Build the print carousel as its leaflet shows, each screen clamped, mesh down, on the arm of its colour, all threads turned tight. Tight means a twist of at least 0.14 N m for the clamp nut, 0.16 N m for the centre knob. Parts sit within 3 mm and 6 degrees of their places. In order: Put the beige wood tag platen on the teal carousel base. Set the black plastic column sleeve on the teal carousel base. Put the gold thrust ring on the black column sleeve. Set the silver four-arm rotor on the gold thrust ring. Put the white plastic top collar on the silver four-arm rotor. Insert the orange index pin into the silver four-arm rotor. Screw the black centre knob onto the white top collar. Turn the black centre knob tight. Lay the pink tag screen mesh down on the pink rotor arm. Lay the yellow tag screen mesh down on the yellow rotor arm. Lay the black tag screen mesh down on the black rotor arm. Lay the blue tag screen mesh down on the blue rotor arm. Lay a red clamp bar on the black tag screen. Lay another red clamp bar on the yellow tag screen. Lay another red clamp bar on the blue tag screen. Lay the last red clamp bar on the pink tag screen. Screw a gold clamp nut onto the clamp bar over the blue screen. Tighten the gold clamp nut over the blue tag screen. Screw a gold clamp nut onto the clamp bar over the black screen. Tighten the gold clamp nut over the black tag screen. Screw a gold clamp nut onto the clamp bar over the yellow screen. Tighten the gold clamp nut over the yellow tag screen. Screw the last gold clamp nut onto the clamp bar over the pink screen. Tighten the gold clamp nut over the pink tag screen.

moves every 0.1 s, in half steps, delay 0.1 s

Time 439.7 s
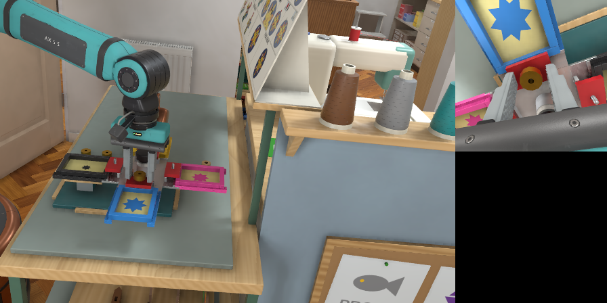C527 R471633461500600500400500492037

R498498502500358500500
R497496501500398500500
hold
hold
hold
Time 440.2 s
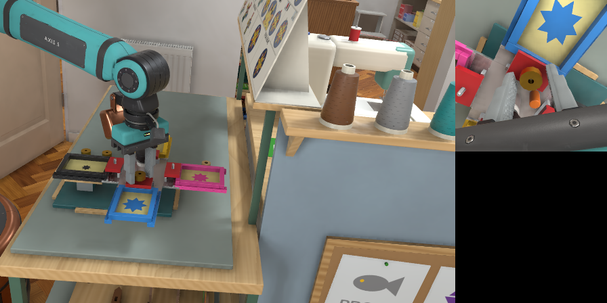C527 R471633461500600500432501427037

hold
hold
R499498501500544500463
R499498501500590500500
R497498503500630500500
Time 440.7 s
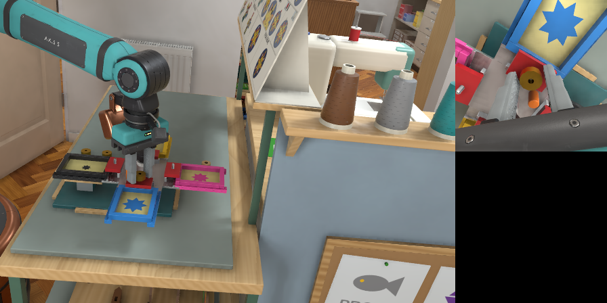C527 R471633461500600500422500437023

R497496503500648500500
R497496501500654500500
R497496501500656500500
R498496502500658500500
R498496502500658500500
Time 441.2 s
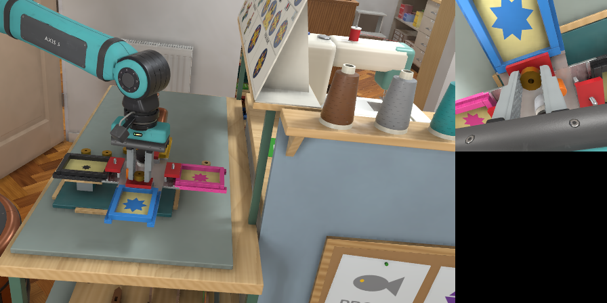C527 R471633461500600500405500530023

R499496503500658500500
R498496501500656500500
R497496503500656500500
R497496500500656500500
R497496501500656500500
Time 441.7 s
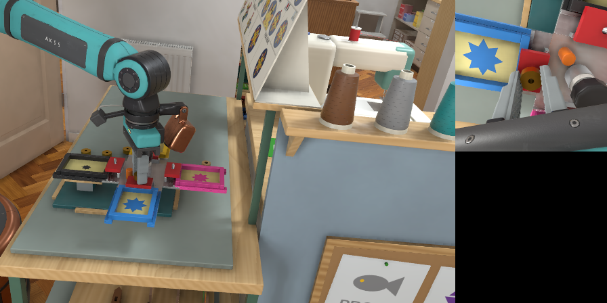C527 R471633461500600500476500597023

R498496501500656500500
R498496502500656500500
R498496502500658500500
R499496503500658500500
R498496501500658500500
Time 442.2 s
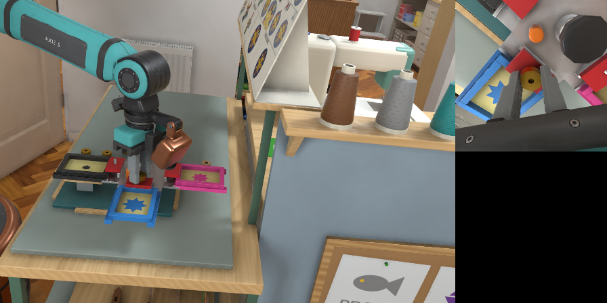C527 R471633461500600500570500571023

R499496501500656500500
R499496502500656500500
R497496501500656500500
R498496502500656500500
R498496502500656500500
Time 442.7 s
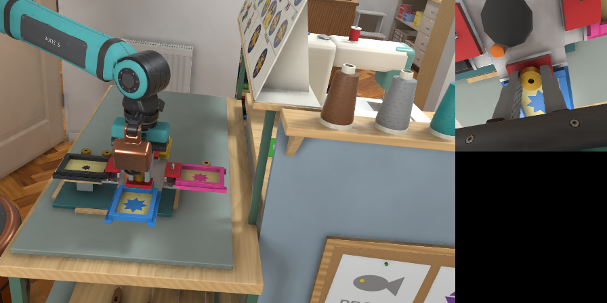C527 R471633461500600500597500478023

R498496502500656500500
R498496501500658500500
R498496501500656500500
R499496501500600500500
R497496501500512500500
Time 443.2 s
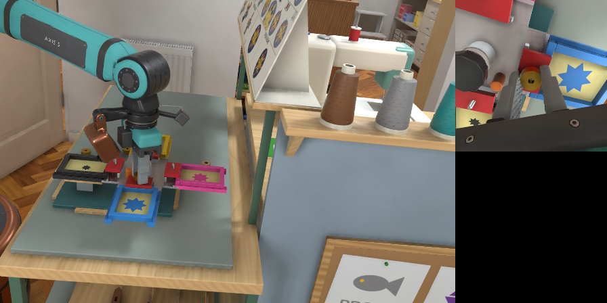C527 R471633461500600500535500406023

R497496501500428500513
R497496501500376500500
R497496501500354500500
R499496502500346500500
R497496503500344500500
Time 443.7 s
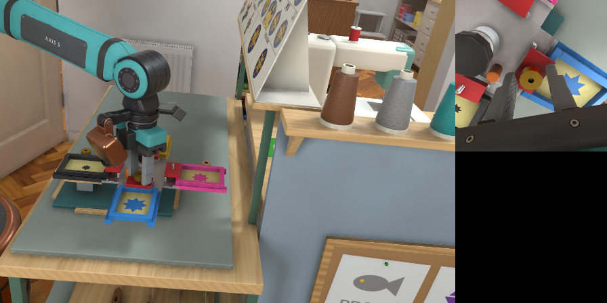C527 R471633460500600500585500447036

R497496502500342500500
R496496501500342500500
R498496502500344498500
R498498502500344498500
R498498501501344498500
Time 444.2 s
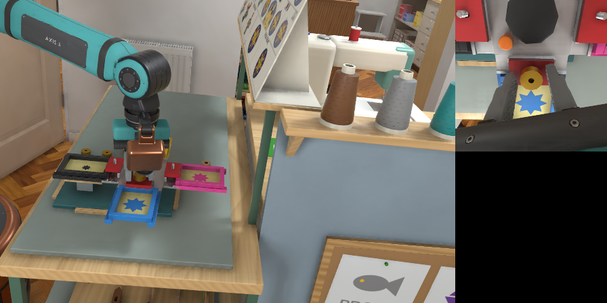C527 R471633461500600500590500545036

R497496501500344500500
R497496500500344500500
R498496501500344500500
R498496501502344499500
R498496501502342499500
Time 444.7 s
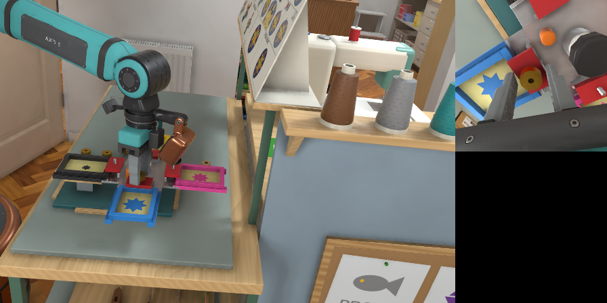C527 R471633461500600500509500600036

R498496500500342500500
R498498502500342500500
R497498501500344500500
R496498502500344500500
R499496501500344500500
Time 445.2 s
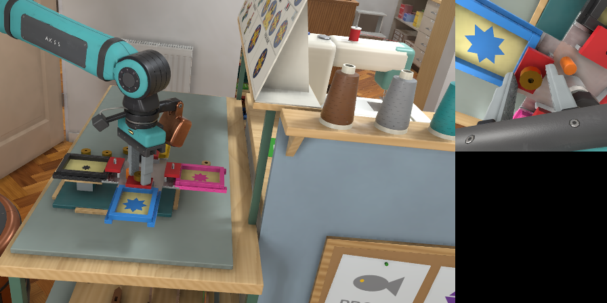C527 R471633461500600500420500559036

R498496501500344500500
R498496501500344500500
R498498500500344500500
R498498502500344500500
R498496502500356500500
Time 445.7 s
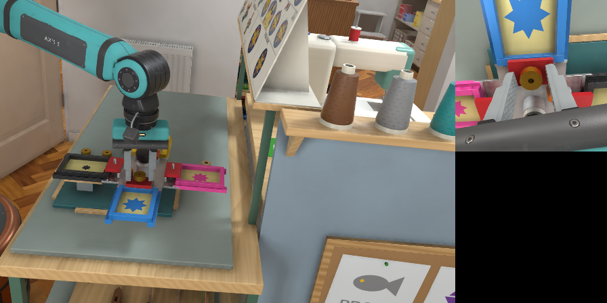C527 R471633460501600500407500463036

R497496503500398500500
R496496502500442500500
hold
hold
hold
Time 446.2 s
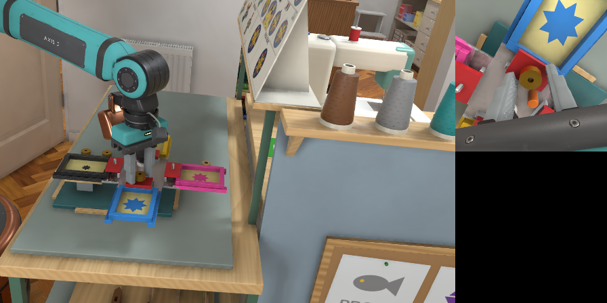C527 R471633461501600500433500426036

hold
R499496501500544500464
R499496501500590500500
R499496501500630500500
R499496502500648500500
R497496501500654500500
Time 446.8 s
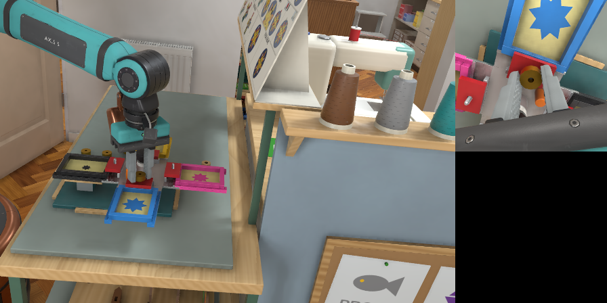C527 R471633461500600500408500461025

R497496501500656500500
R498496500500658500500
R498496500500658500500
R498496501500658500500
R497496502500656500500
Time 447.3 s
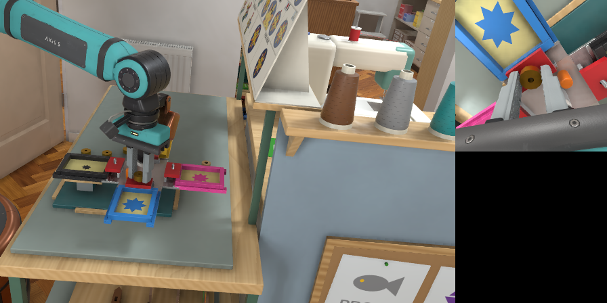C527 R471633461500600500418500558025

R496496501500656500500
R496496502500656500500
R497496501500656500500
R498496501500656500500
R498496502500656500500
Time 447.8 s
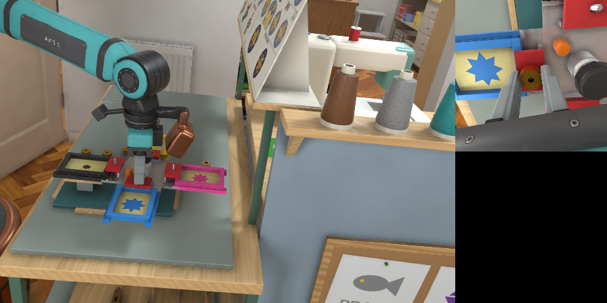C527 R471633460500600500506500600025

R498496502500658500500
R499496503500658500500
R499496503500658500500
R499496501500656500500
R498496503500656500500
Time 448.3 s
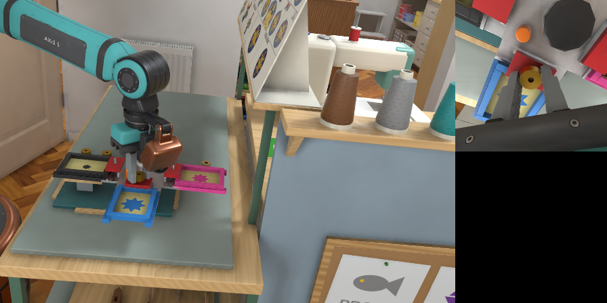C527 R471633460500600500588500547025

R499496504500656500500
R497496504500656500500
R498496502500656500500
R498496502500656500500
R499496503500658500500
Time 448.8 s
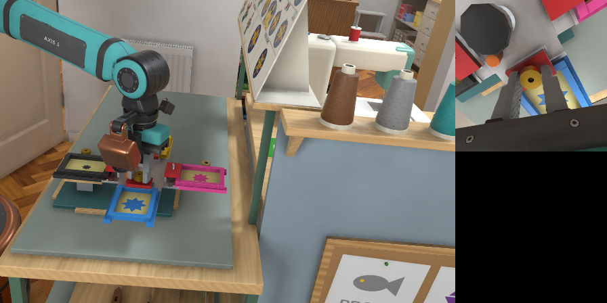C527 R471633460500600500586500449025

R498496501500656500500
R497496503500600500500
R498496503500512500500
R497496501500428500512
R497496501500376500500
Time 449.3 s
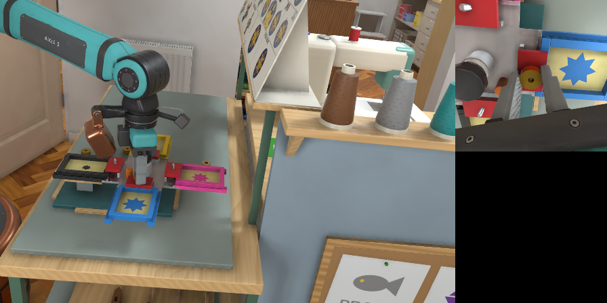C527 R471633460500600500537500407025

R497496501500352500500
R499496502500346500500
R499496501500344500500
R498496501500344500500
R498496501500342500500
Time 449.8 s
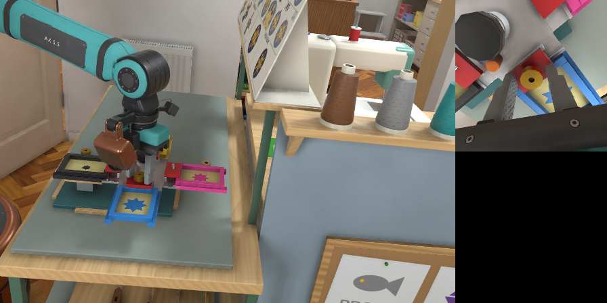C527 R471633461500600500597500475037

R498498502500342500500
R498498502500344500500
R497498503500344500500
R497496501501344498500
R497496500501344498500
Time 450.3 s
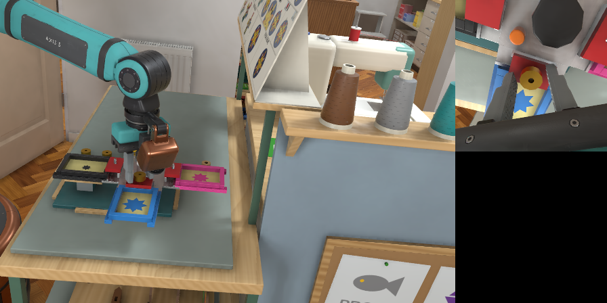C527 R471633461499600500572500569037

R498496501502344499500
R498496501500344500500
R499496502500344500500
R498496502500342500500
R498496502500342500500
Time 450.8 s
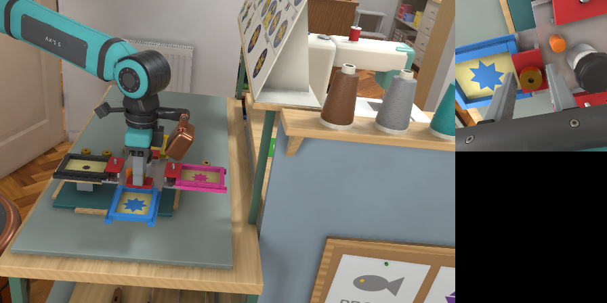C527 R471633461500600500479500598037

R497498501500344500500
R497498501501344498500
R497498500501344499500
R498496501500344500500
R498496501500344500500
